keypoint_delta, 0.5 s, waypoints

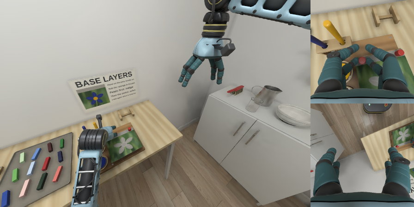R 164 160 356, 0 100 0, -99 0 -16, 112, tips 19 -66 131, 19 66 131, -19 66 131, -19 -66 131. L -257 462 354, -23 71 67, 95 0 32, 12, tips 19 14 131, 19 -14 131, -19 -15 131, -19 16 131. Base. Camera 547, 0 60 80, 100 0 0

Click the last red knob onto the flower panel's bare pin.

R500500500500500500500500500 L500514501503500501495500498t500500500i500500500m500507497r500493498 B500500500
